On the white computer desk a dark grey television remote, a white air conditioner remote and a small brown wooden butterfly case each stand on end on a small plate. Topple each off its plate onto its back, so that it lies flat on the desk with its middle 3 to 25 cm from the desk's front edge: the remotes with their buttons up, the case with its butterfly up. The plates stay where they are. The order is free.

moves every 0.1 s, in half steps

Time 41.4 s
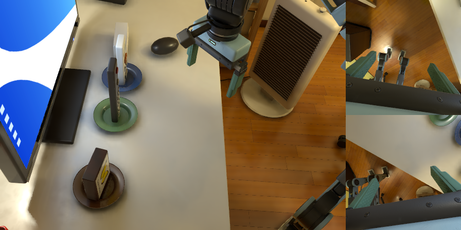C552 R536636383500600501431499573110e578581447 L600624289500600500431500573110e659582241

R500500500500500500487
R493504506499502504500
R485512514495508512500
R476520525493512519500
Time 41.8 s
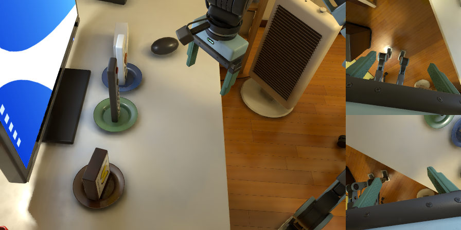C552 R533638385494600498434497576097e580581448 L600624289500600500431500573110e659582241

R468526534490514524500
R463528537489516528500
R461528538490518530500
R463528539489518528500
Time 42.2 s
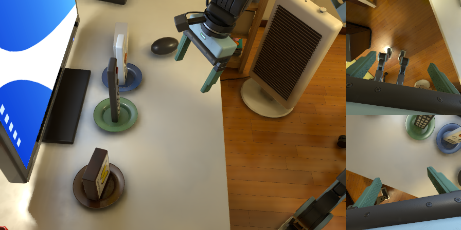C552 R525645393472596492446491584097e589580454 L600624289500600500431500573110e659582241

R463526539489518528500
R463526539489518528500
R463526539489518528500
R463526539489518528500
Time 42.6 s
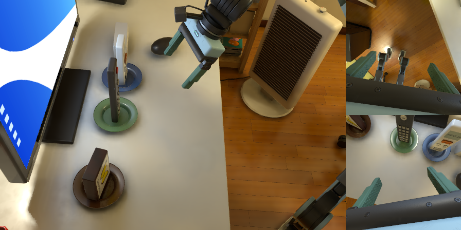C552 R517651402451587490461488591097e596579457 L600624289500600500431500573110e659582241

R463526539489518528500
R464526541489518528500
R464526541489516528500
R466526541489516528500
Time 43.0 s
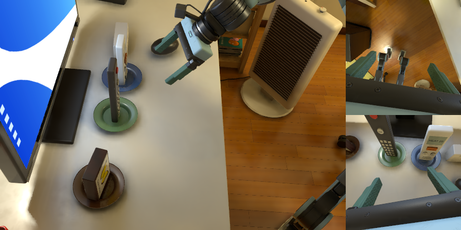C552 R508657411433574491475490596097e599583460 L600624289500600500431500573110e659582241

R466524541491518527500
R463524539492518529500
R464524541490518530500
R464524541489518528500
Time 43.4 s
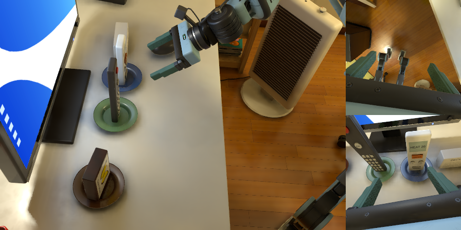C552 R501662421418557496491494599097e601597466 L600624289500600500431500573110e659582241

R464522543489518528500
R468520536490516525500
R476516527493512521500
R486508518497508511500
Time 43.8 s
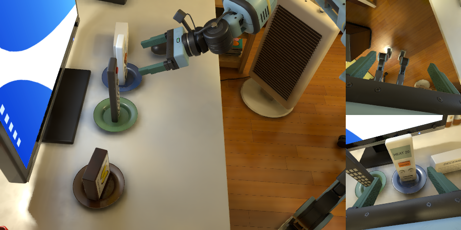C552 R495666428409542502502500600097e601611468 L600624289500600500431500573110e659582241

R496502507499504504500
hold
R500500500
R498500501500500500484
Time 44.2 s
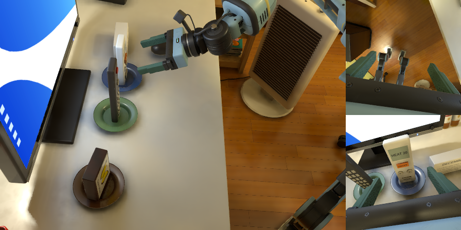C552 R494667429409541503503500600097e601612468 L600624289500600500431500573110e659582241

R486504502500498500500
R465510501500496500479
R452516501500496500500
R449520502500496500500
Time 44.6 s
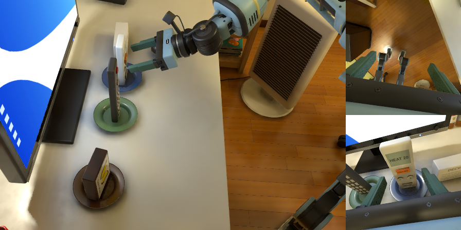C552 R486669429409541501501500600075e596613466 L600624289500600500431500573110e659582241

R457518502
R469514500
R481508499
hold
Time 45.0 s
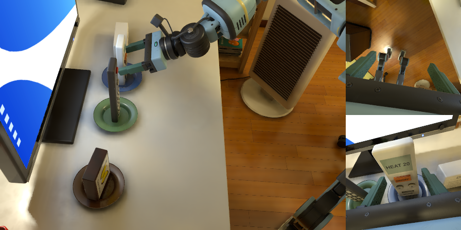C552 R480672429409540500500500600075e590615463 L600624289500600500431500573110e659582241

hold
R501500502500500500460
R501500502500500500460
R500500500500500500460
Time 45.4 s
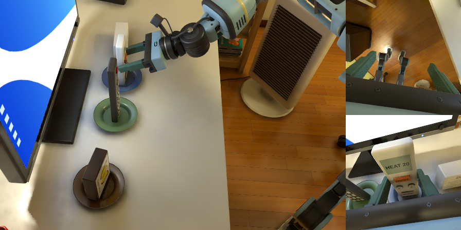C552 R480672429409540500500500600055e590615463 L600624289500600500431500573110e659582241

R500500500500500500460
R500500500500500500490
R500500500500500500490
R500500500500500500490
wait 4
R501482502500500494500
R502466501500502485500
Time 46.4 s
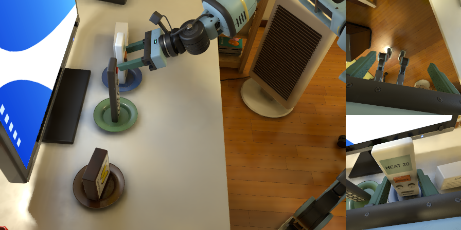C552 R480669429410544500500500600055e590614463 L600624289500600500431500573110e659582241

R513464501500502477500
R521474500500500469500e503446495
R529492498501500465500e500452494
R533506499501500465500e495456489
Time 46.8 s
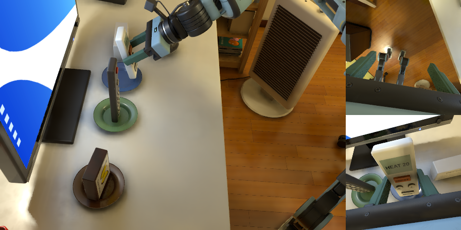C552 R485666429423564501501500600055e590603463 L600624289500600500431500573110e659582241

R535514499499500465500e492462488
R535518501498502463500e491476490
R537518500500502463500e492484492
R537518500500500463500
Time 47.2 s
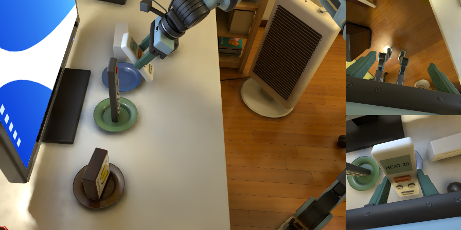C552 R492669429441581501501500600055e589596460 L600624289500600500431500573110e659582241

R537518500500500463500
R539516498499500465500
R539516498501500465500
R539516499500500463500
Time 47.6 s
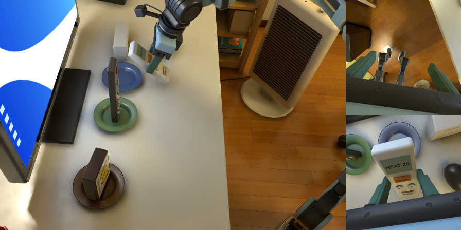C552 R502673428469595500501500600055e586596459 L600624289500600500431500573110e659582241

R539514499500502463500
R539514499501502465500
R538514502501500465500
R537514500500500463500
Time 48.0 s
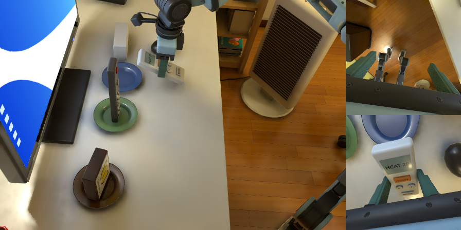C552 R511676428497600499502501600055e581599457 L600624289500600500431500573110e659582241

R539512499500502463500
R539512499501502465500
R539512499501500465500
R539514499501500465500
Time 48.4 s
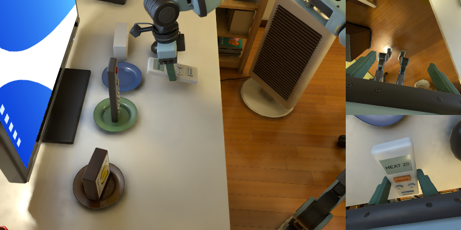C552 R520679428525597499502500600055e576603454 L600624289500600500431500573110e659582241

R535524499499500467500
R529534498501500473500
R516536500502500485500
R506532500501500496500
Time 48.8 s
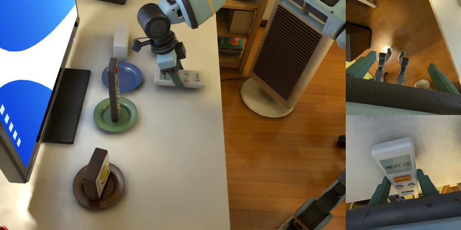C552 R525687428540591499502500600055e571609451 L600624289500600500431500573110e659582241

R501524502
R500518500
R500510500
hold
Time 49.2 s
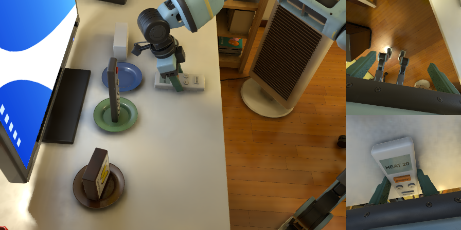C552 R525689428540591499502500600055e570610450 L600624289500600500431500573110e659582241

hold
R500502500500500500514
hold
hold
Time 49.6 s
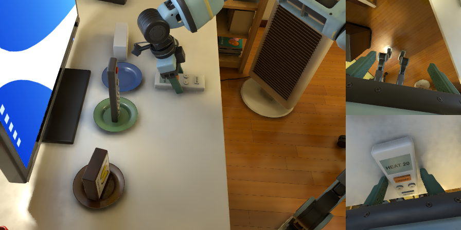C552 R525690428541591499502500600068e570610450 L600624289500600500431500573110e659582241

hold
R498490501500500500529
R494472500
R486454495502500506500
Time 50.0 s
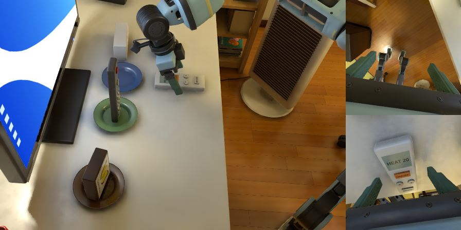C552 R524686428540592499502500600097e570609450 L600624289500600500431500573110e659582241

R478444489500500516500
R474448482501500525500
R473466476500500531500e523480516
R474482472499500535492e526482518
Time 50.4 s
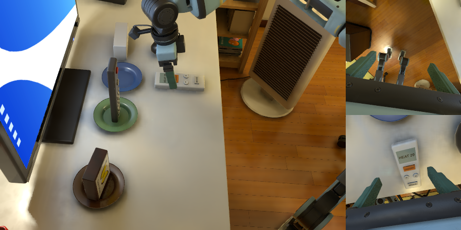C552 R518676423521598500502500600095e574605453 L600624289500600500431500573110e659582241

R475488472500500537500
R475488472500500537500
R475488472500500537500
R475488472500500537500
